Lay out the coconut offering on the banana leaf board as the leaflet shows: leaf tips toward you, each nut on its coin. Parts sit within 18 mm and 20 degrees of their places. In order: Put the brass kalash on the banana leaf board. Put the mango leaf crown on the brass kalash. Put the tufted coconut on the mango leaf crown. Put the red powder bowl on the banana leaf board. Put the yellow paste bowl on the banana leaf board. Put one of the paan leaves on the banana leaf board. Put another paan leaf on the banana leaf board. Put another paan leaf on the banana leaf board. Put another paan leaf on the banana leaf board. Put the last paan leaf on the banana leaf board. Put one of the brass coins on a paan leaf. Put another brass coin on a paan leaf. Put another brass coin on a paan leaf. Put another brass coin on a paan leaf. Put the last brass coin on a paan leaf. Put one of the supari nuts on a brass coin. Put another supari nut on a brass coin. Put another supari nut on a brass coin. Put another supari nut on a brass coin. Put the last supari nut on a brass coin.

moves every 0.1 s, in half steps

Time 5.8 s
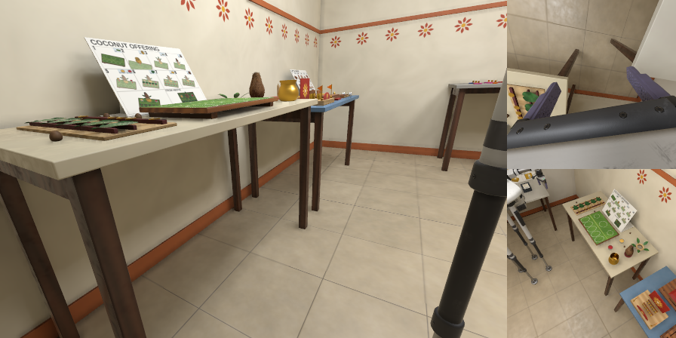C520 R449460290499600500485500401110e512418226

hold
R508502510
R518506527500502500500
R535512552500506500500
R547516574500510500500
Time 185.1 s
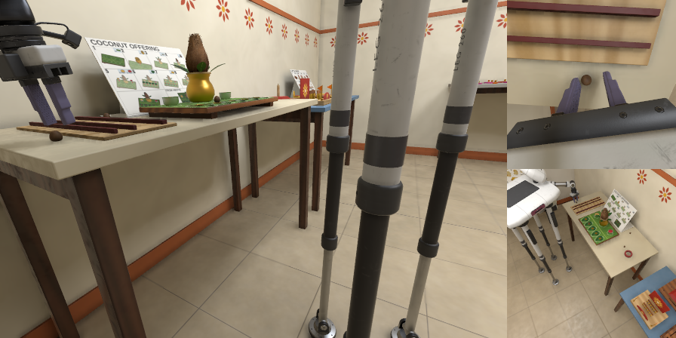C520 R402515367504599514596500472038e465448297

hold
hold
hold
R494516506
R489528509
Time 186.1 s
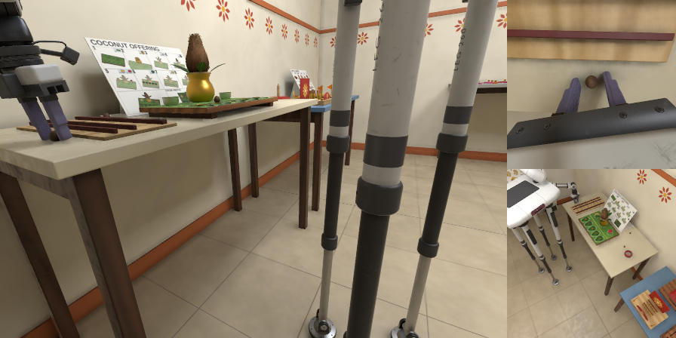C520 R400522368504599513596500471038e463452299

R500498500500500500477
R500500500
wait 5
R500500500500500500494
hold
hold
R506482506500494500500
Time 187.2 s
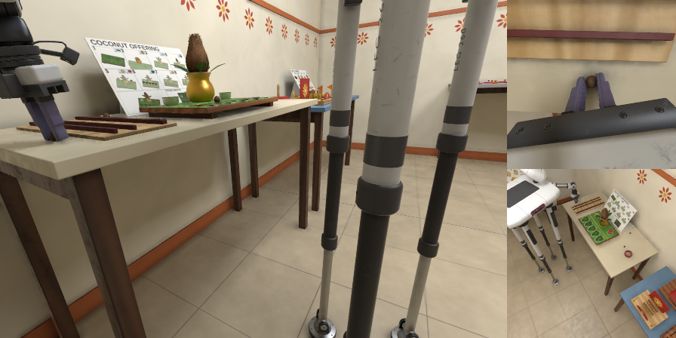C520 R400522368504599513596500471019e463452299

R513464516500486500500
R530456537500476500500
R548462558500468500500
R559470571500462500500
R563478576500460500500
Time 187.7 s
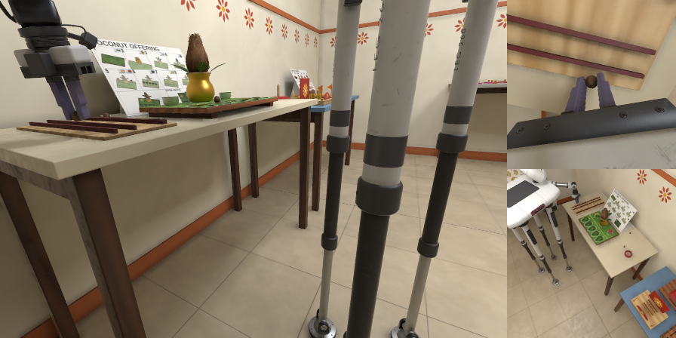C520 R409513379501599514600500493019e463446299

R564484577500460500500
R564486577500460500500
R564488577500458500500
R564490577500458500500
R564492577500458500500e456496540
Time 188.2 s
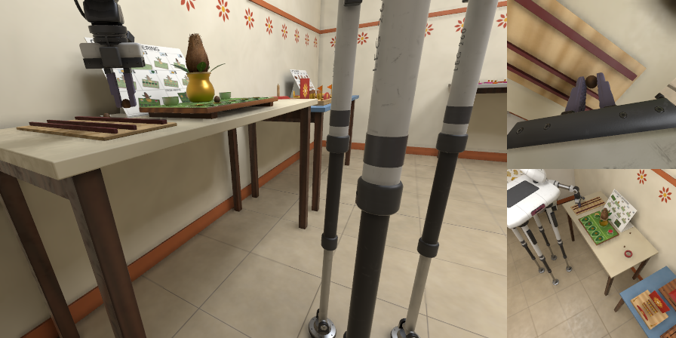C520 R425510398496599513596501529019e455441305

R564490577501460498500e451498552
R564490577501460498500
R564492577502458501500
R566492578502458501500
R566494578500458500500
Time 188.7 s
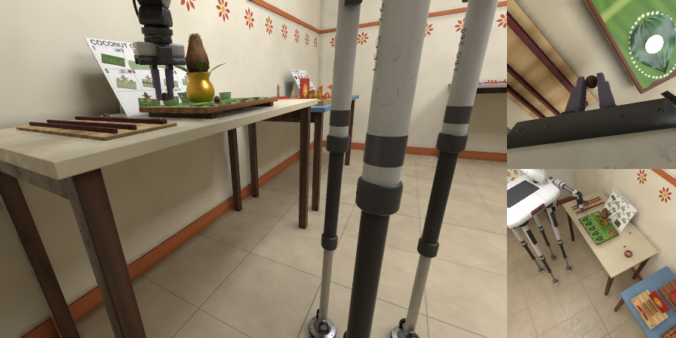C520 R442508418491599511579500561019e442438322

R564496577500460500500
R564502574500462500500
R555508566501464498500
R543516555501470498500
R523524534500482500500
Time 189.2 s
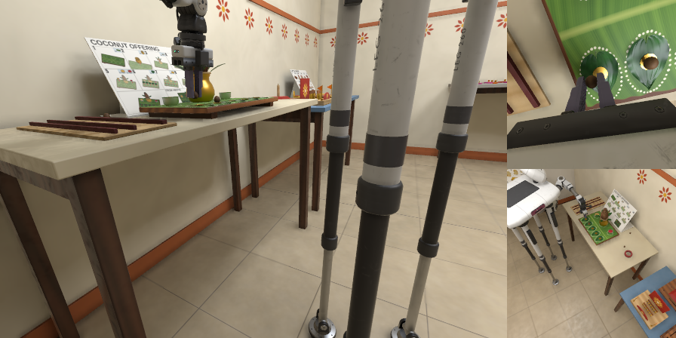C520 R456509436489599508556500583019e430438348

R507526514500492500500
R499520504
R499510502502498501519
R500502500500500500500
hold
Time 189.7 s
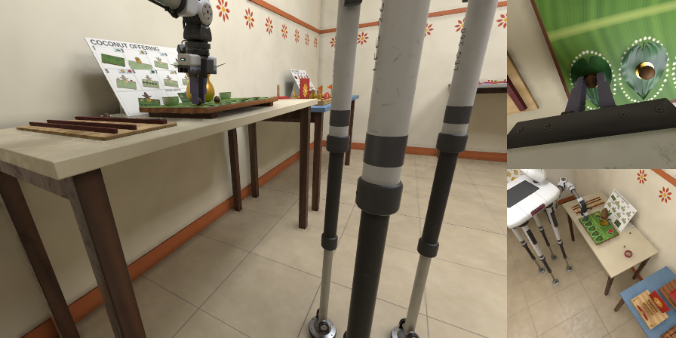C520 R457513438488599507553500585019e429440351

hold
hold
hold
hold
hold
R501480498502502501500
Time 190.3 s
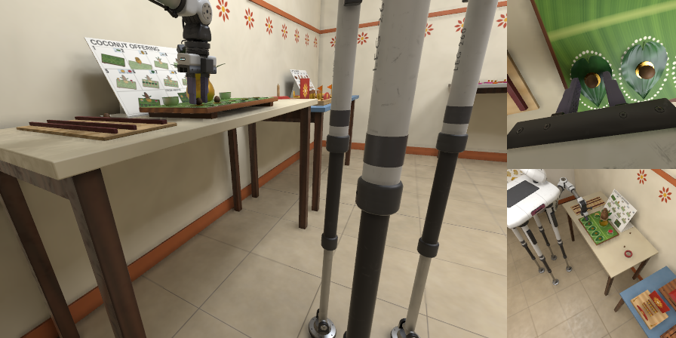C520 R457513437488599507553500585038e429440351

R495462497502508501500
R468456498501520503500
R437466501502530504500
R416482504504536505500
R408496504505538503500
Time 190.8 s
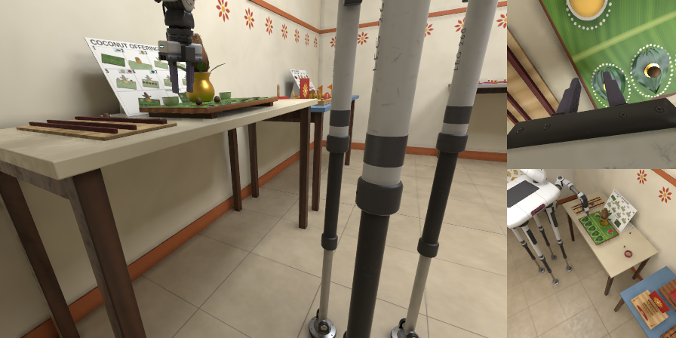C520 R444505438488598512571500571038e432436344

R407504505505540503500
R406508507505540503500
R407510510505540503500
R407510513505538503500
R409510514507538504500
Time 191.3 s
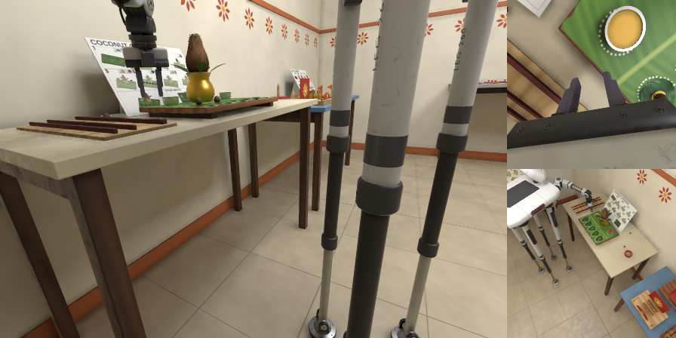C520 R420506440491597520590500543038e433441338

R411510518508540503500e496534507
R412512520506540502500e492538516
R412512523506540502500
R413510526506538502500
R413512529506538502500
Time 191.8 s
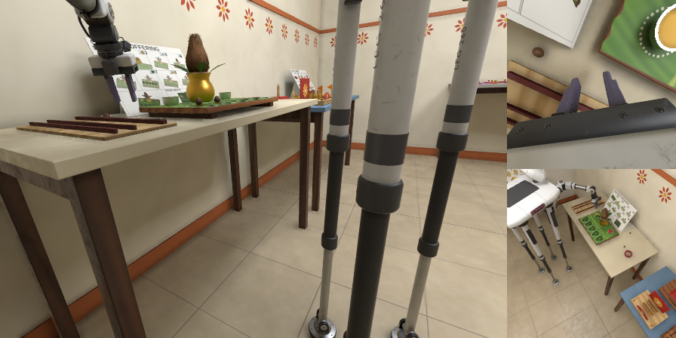C520 R397509446498596528600499510038e431449343

R416512533509540501500
R418514532509540501500
R421518532507538500500
R431522531506534499500
R451528527506526499500
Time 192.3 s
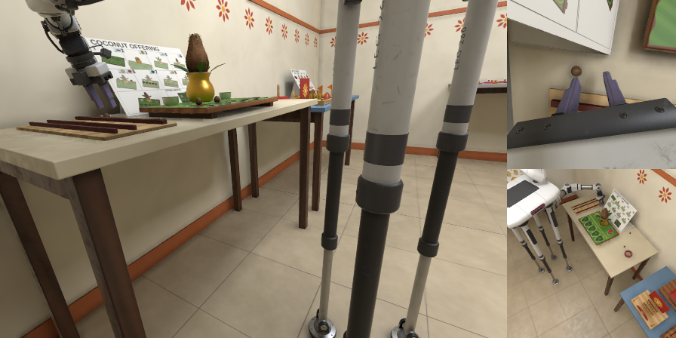C520 R378513454508594532597499477038e427456360

R469528520504520501500
R488518511
R497506505
R500500500499500502500
hold
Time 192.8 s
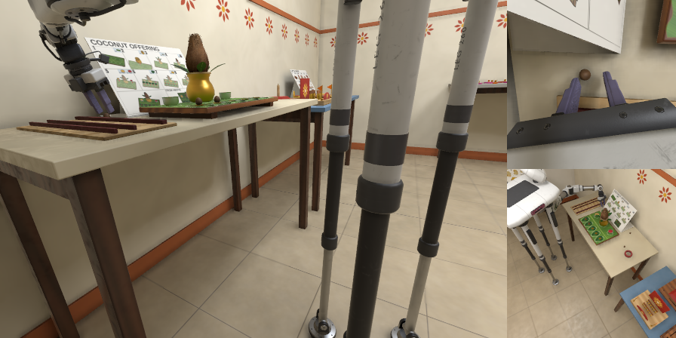C520 R375516456510594533596500471038e427458367

R499502502
R493508510
R489518517
R491524518
R497522512
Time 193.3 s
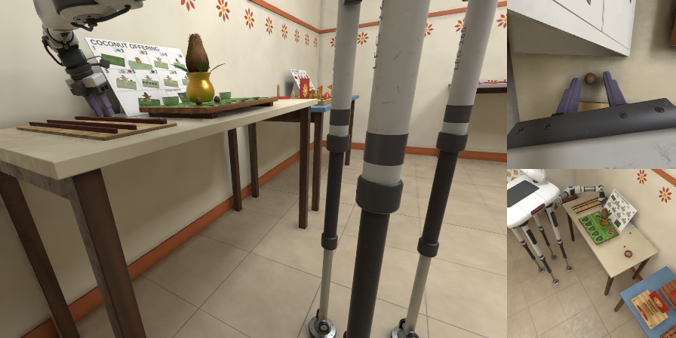C520 R373520459510594533596500471038e427460371

R500512507
hold
hold
R500500500500500500477
R500502500
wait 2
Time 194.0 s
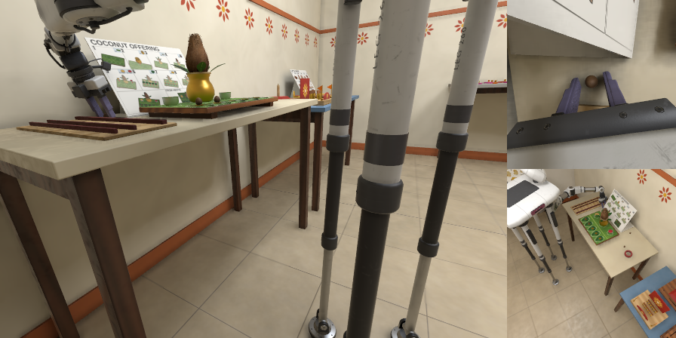C520 R373521459510594533596500471038e427461372

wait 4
R500500500500500500494
hold
hold
R501476498500494500500
R504450493500490500500
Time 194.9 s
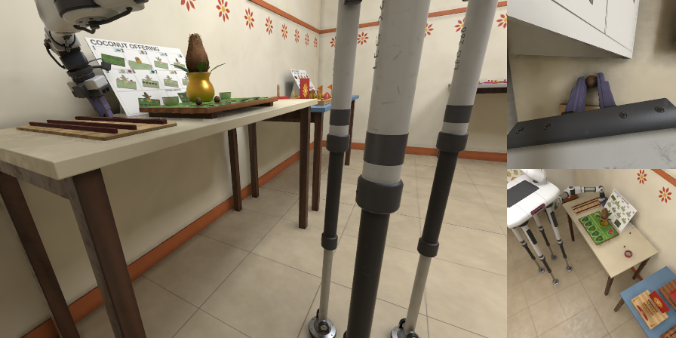C520 R373520459510594533596500472019e427460372

R518428476500482500500
R539426456500474500500
R559446433500470500500
R574472422500470500500
R583488419500470500500
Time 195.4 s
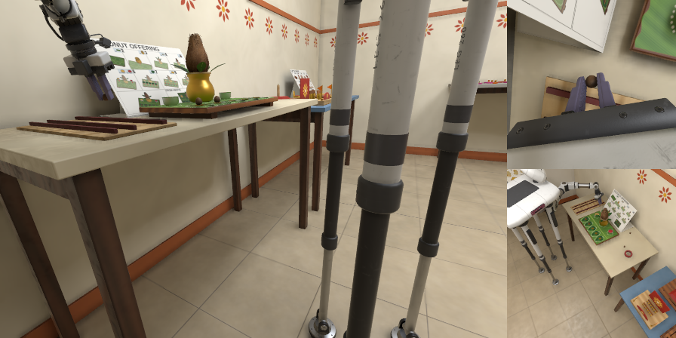C520 R384506447501594534600501493019e429452348

R590490426500470500500
R600490447498470499500
R609490470498470499500e529486435
R614490495498470499500e519482460
R616488510501468498500
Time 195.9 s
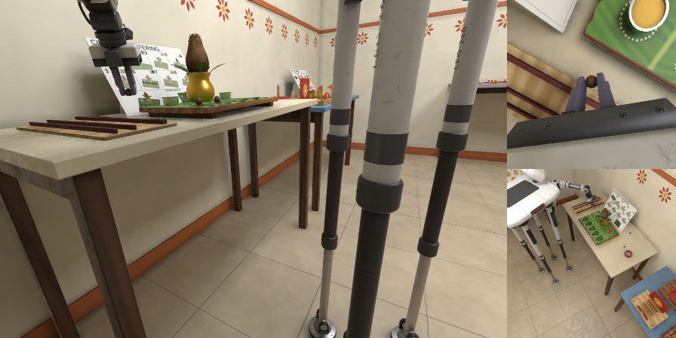C520 R411503436492594533598501520019e437447328

R613488525500468500500
R609488535500470500500
R607490545500470500500
R605490551501470498500
R603488554501470498500
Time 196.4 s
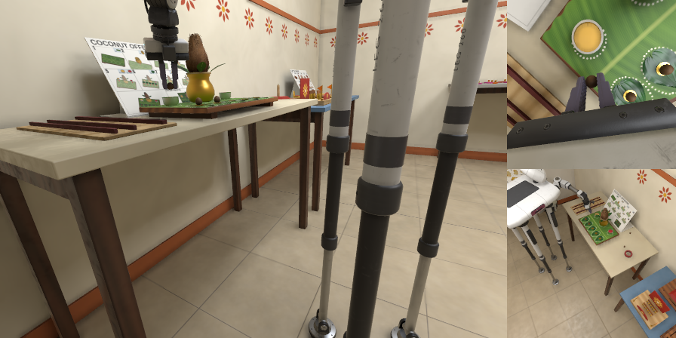C520 R439501445484594530589500546019e433440338

R602488556500470500500
R602490556500470500500
R604490557500470500500
R601490558500468500500
R601492558500468500500
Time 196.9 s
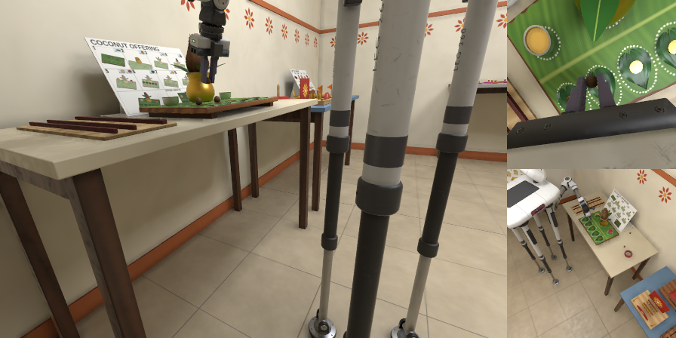C520 R465498459476594525574500568019e428434370

R594508558501470498500
R579528558501472498500
R544554546501474498500
R512566532500478500500
R494560516500486500500
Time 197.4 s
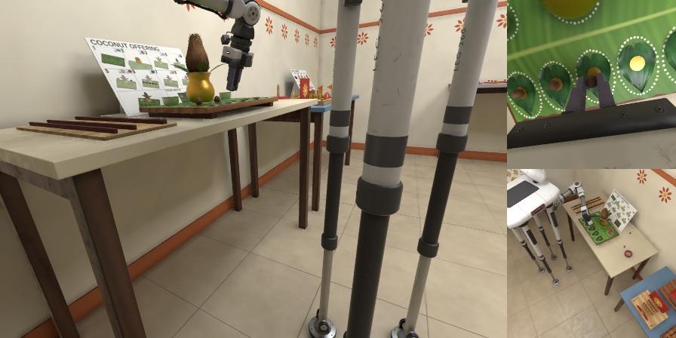C520 R480507472471594519555500583019e432437400

R493542507500494500500
R495522504
R497510501500498500519
hold
hold
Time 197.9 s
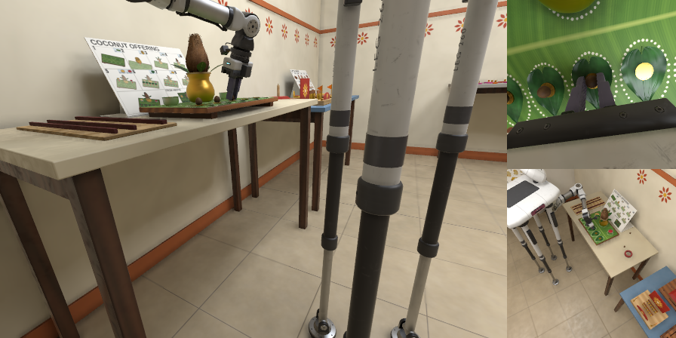C520 R479513473471594518553500585019e432440401

R500500500
hold
hold
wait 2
R504484498
R508470496
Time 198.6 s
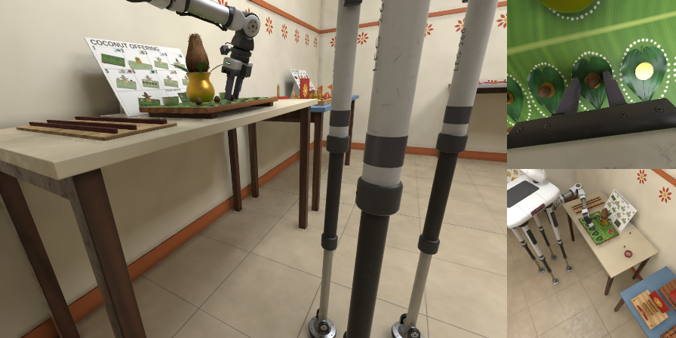C520 R480512473471594518552500585038e432440401

R504464498
R496470502
R492480504
hold
hold
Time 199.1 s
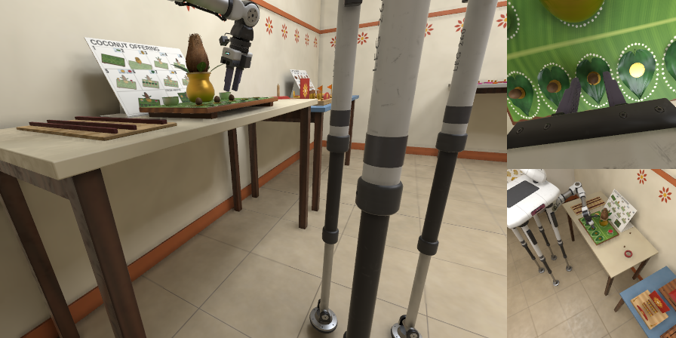C520 R479506473471594518552500585038e432436400

hold
B499498500
B498495500
B495489500
B493483500
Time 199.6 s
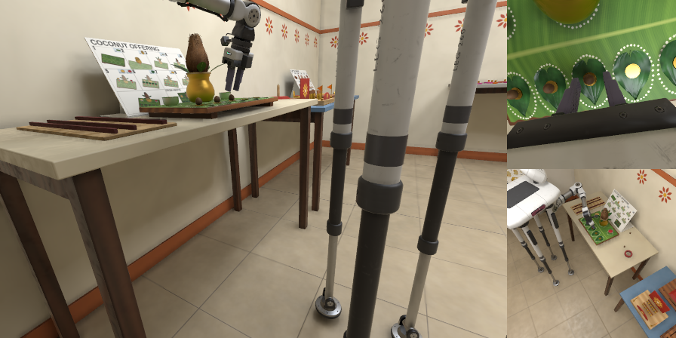C520 R481506475471594518552500585038e433436402

B491478500
B489473500
B487468500
B485464500
B483461500
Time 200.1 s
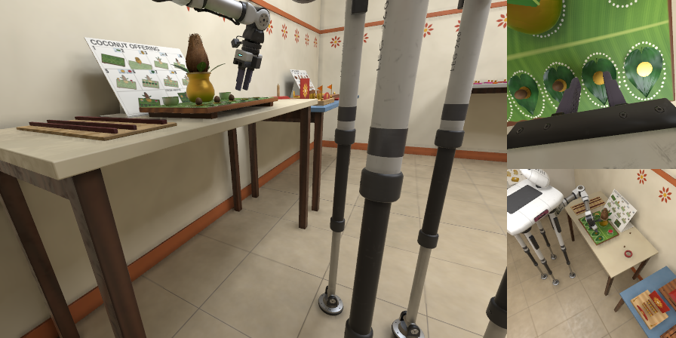C520 R490506490471594518552500585038e441436415

B482458500
B482456500
B482455500
B482455500
B482456500
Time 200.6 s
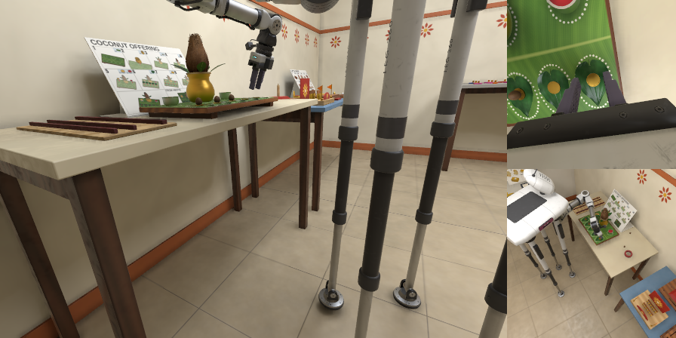C520 R502506511471594518552500585038e454436436

B482457500
B482459500
B484461500
B485465500
B487469500
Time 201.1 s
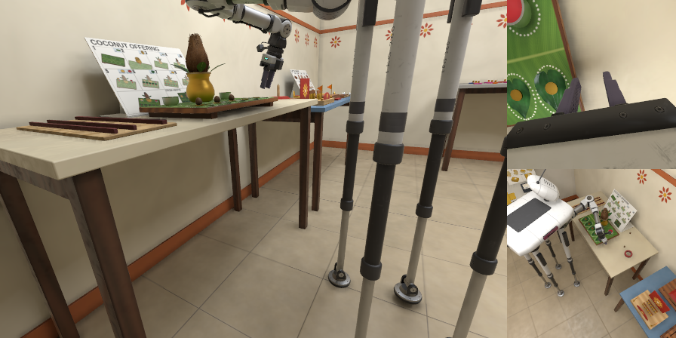C520 R514506529471594518552500585038e466436455

B489474500
B492479500
B494484500
B496490500
hold
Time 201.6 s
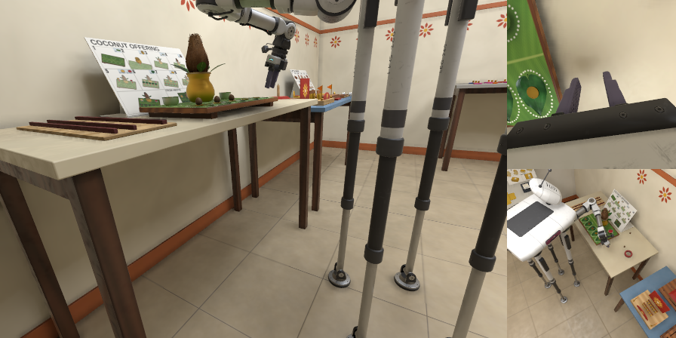C520 R519506537471594518552500585038e471436464

hold
hold
hold
hold
R482502509500494500500
